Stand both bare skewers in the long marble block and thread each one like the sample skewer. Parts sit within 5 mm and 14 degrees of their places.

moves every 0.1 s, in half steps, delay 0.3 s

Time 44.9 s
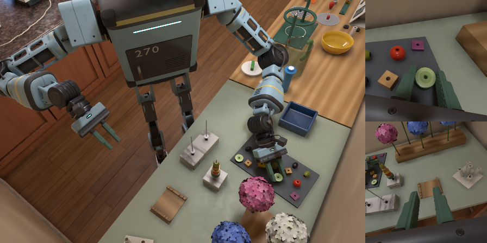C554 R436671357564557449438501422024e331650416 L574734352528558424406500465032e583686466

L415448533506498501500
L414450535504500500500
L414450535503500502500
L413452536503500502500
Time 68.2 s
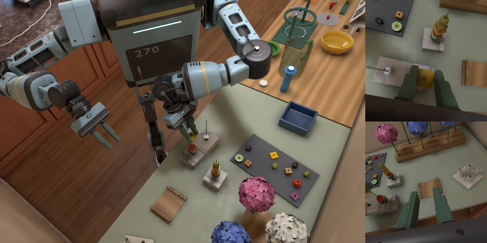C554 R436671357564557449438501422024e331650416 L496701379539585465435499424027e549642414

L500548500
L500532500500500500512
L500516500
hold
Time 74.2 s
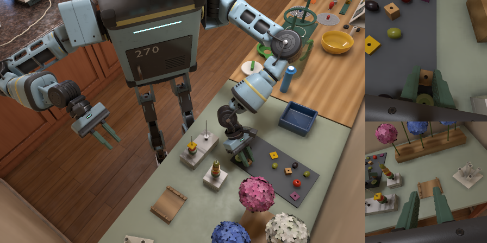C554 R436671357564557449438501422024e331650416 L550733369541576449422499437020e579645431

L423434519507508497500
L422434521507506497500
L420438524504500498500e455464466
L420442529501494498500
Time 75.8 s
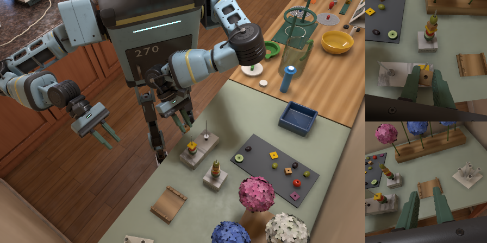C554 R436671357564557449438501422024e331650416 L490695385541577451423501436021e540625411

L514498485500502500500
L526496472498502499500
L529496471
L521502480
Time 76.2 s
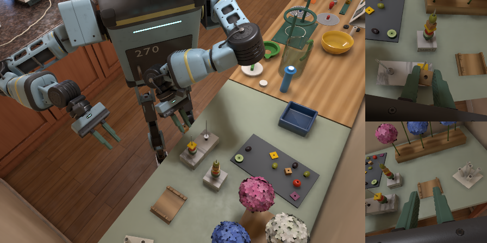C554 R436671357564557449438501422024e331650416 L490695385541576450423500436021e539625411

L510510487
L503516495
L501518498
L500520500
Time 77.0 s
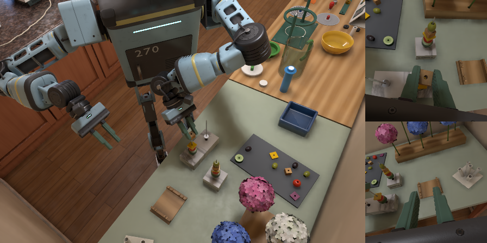C554 R436671357564557449438501422024e331650416 L495699379541576449423500437021e544627412

L499544502
L499530502500500500512
L500514500
hold
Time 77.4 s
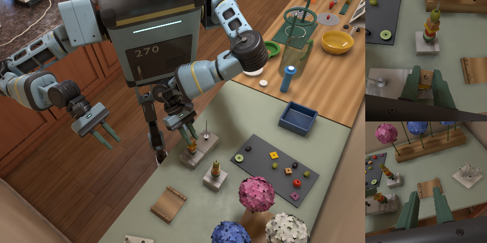C554 R436671357564557449438501422024e331650416 L495709379541576450423500437021e542633411

hold
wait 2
L487492518499500502500
L477482538501496503500e486490496
L485478545502486508500
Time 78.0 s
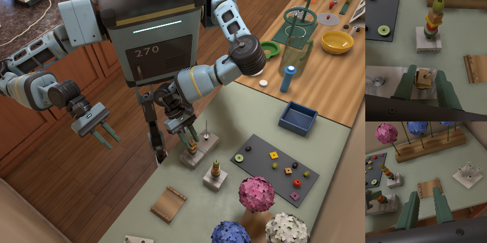C554 R436671357564557449438501422024e331650416 L495713379541576450423500437033e542636411

L500478542502478515500
L517482534502472520500
L526486527504470521500
L528488524504470521500
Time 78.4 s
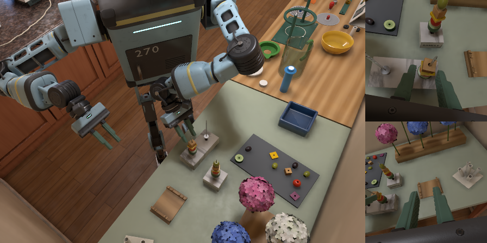C554 R436671357564557449438501422024e331650416 L492709385541577452426498433033e540634411

L529488522504470521500
L530490520504470521500
L532492517502470520500
L534494513500470519500
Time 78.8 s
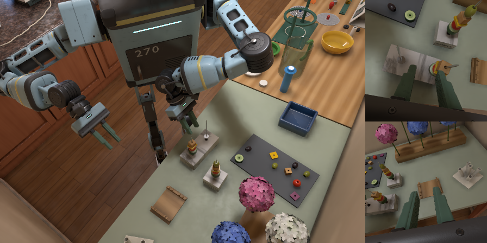C554 R436671357564557449438501422024e331650416 L497706392537585462443489419033e550635414

L536496510500470519500
L540500508500470519500
L545504503500470519500
L547506500499468518500
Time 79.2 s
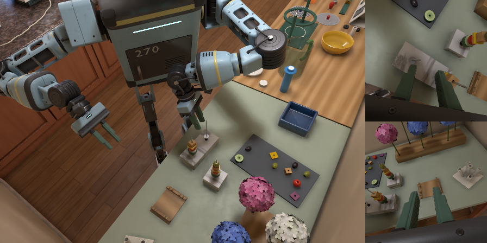C554 R436671357565557449438501422024e331650416 L504704396531590471465483408033e562637419

L549508497497468517500
L552512491497468517500
L557514487498468515500e548506548
L559516484496468514500e544506547
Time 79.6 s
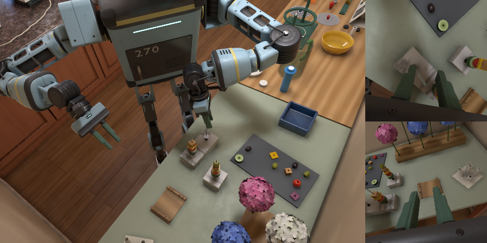C554 R436671357565557449438501422024e331650416 L514705397524594478491479403033e575639427

L560520482495468516500e541510548
L562522479495468516500
L564520475495468516500
L565522474497468517500
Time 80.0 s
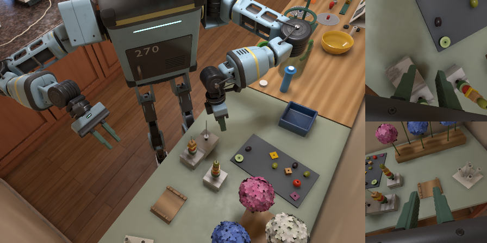C554 R436671357564557449438501422024e331650416 L526707394518596480517477404033e585641438

L566526472497468517500
L566528467496470519500
L568528464497470521500
L570530460497470521500
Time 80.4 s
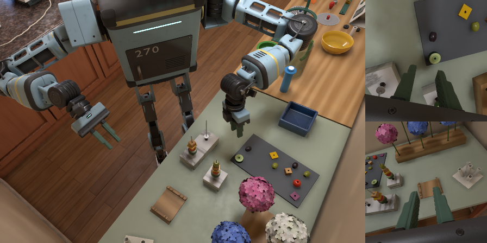C554 R436671357564557449438501422024e331650416 L540712389510598481543479412033e593644448

L572532457497472521500
L572532454497472521500
L571532456497472521500e498512503
L561528460498476520500
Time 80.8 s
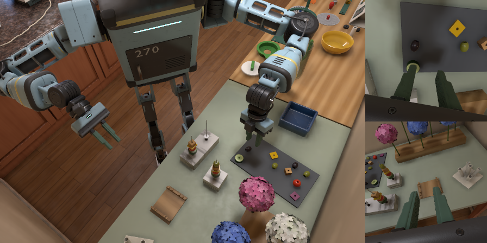C554 R436671357564557449438501422024e331650416 L555719381500598480565485425033e596648455

L552522468498480515500
L537518478498486511500
L521508485499492506500
L509504493
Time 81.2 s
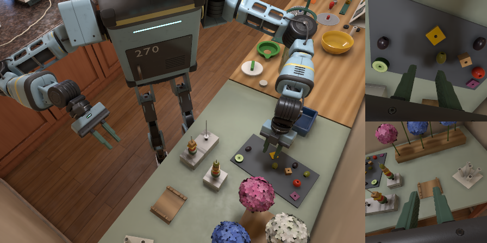C554 R436671357564557449438500422024e331650416 L570726372488597477580496440033e596651456

L503502499
L502500501498500499500
hold
L500500500
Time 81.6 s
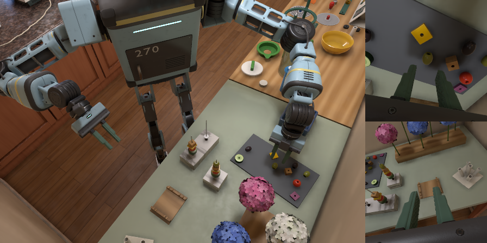C554 R436671357564557449438501422024e331650416 L575728368484596476584500446033e595653455

L498504499
L498522499500498500500
L497542498502494501500
L498548496502494501500
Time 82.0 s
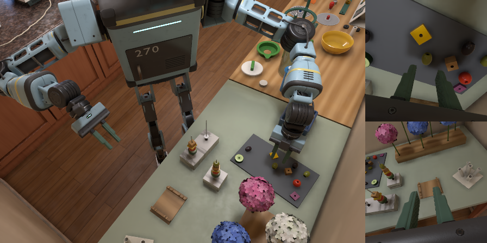C554 R436671357564557449438501422024e331650416 L576728368485596475584499446033e595653455

L498542496500496500500
L499530497
L498522499
L498512499
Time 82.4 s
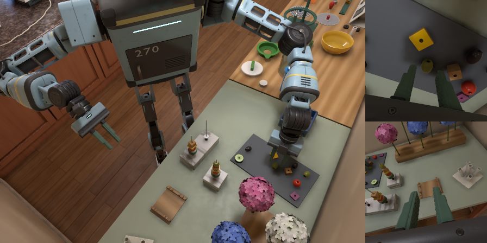C554 R436671357564557449438501422024e331650416 L575736368485596476586500448033e593657454

hold
hold
L500500500500500500497
L500500500500500500496
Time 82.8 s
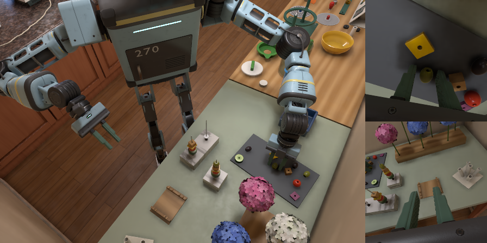C554 R436671357564557449438501422024e331650416 L575741367485596475586500449033e592659453

L500500500500500500497
hold
L500500500500500500497
hold
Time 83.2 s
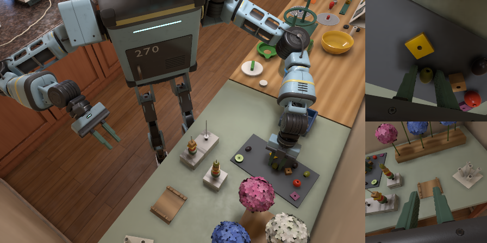C554 R436671357564557449438501422024e331650416 L575741367485596475586500449029e592659453

L500500500500500500497
hold
L500500500500500500497
hold
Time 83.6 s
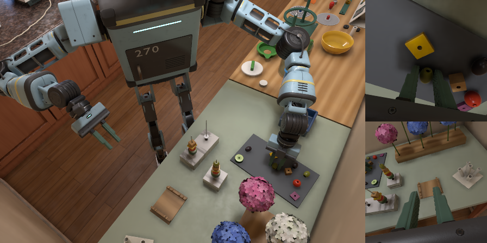C554 R436671357564557449438501422024e331650416 L575741367485596475586500449024e592659453

L500500500500500500497
hold
hold
hold
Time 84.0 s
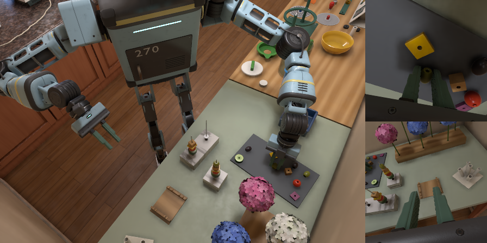C554 R436671357564557449438501422024e331650416 L575741367485596475586500449018e592659453

L500476500
L499452502502498501500e513472505
L492444502506490501500e512466500
L481454508514482504500
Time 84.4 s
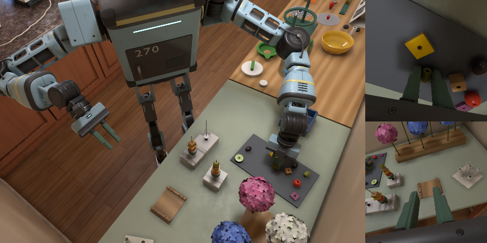C554 R436671357564557449438501422024e331650416 L575741368485596475586500449018e592659453

L473464510519476507500
L469474509521474508500
L469484509521472508500
L468488511521472508500
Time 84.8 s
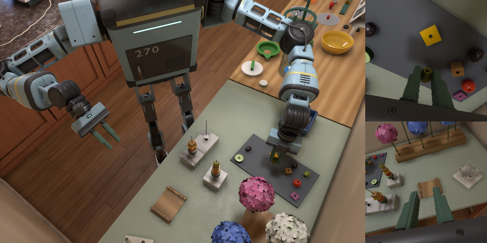C554 R436671357564557449438501422024e331650416 L572729369485597480591505458018e594654453

L468488511521472508500
L468486511521472508500
L468486511522472511500
L466486510521472512500
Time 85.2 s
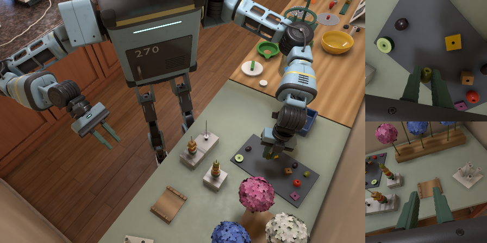C554 R436671357564557449438501422024e331650416 L565726371483598492597516480018e592652449

L463488511518470513500
L465486512517470515500
L464486509516472516500e498498496
L464486506516472516500
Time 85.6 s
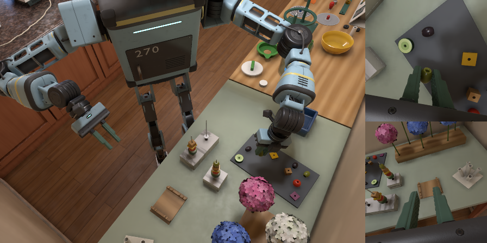C554 R436671357564557449438501422024e331650416 L558723373475597503597525504018e589652445

L463484508515472518500
L463484508512472519500
L464484506512472519500
L464484506511472521500
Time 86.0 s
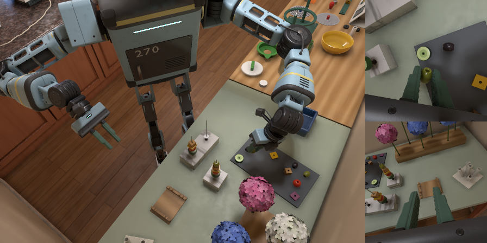C554 R436671357564557449438501422024e331650416 L550720375463592507589534529018e589652445

L464486506511472521500
L464484506511472521500
L464484506511472521500
L464484506511472521500
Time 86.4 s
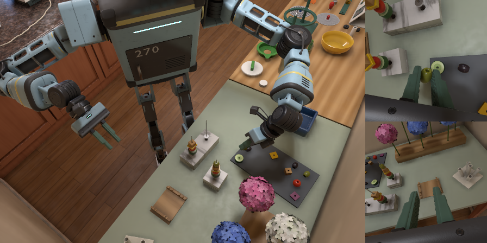C554 R436671357564557449438501422024e331650416 L542716377448585505575543550018e590654447

L464482506513474522500
L464482506515474521500
L465482504517474522500e505502510
L465484504517476522500e504504509
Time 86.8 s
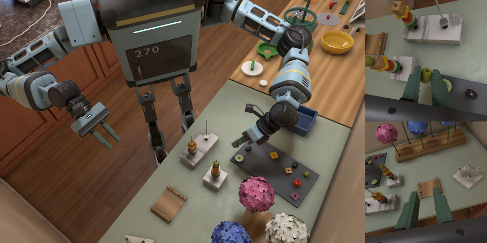C554 R436671357564557449438501422024e331650416 L533713378435576500555548568018e592656451

L465482504518478520500
L465484507520478521500
L465482507520478521500
L466484506523480521500
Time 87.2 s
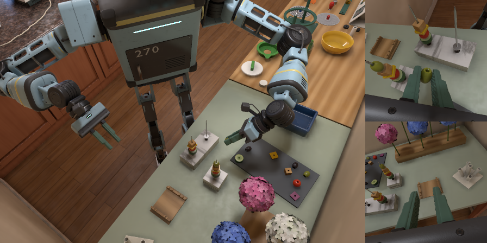C554 R436671357564557449438501422024e331650416 L526709379424565495533545583018e593658453

L466482506523480521500
L466484506523482521500
L469482505523482521500
L467484504524482522500
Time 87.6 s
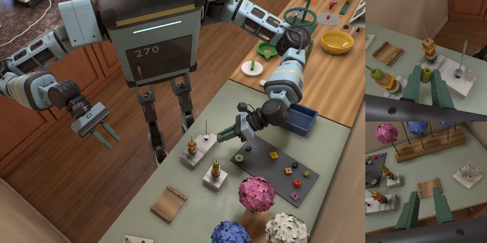C554 R436671357564557449438501422024e331650416 L518705380416553492513534593018e593660455

L469484505524484522500
L471484506523486521500
L474486505520486517500
L479490504517490515500
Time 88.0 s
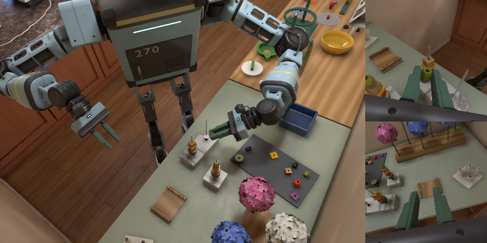C554 R436671357564557449438501422024e331650416 L511701381410541488495517598018e593663457

L487494502511494509500
L493496500506496506500
hold
hold
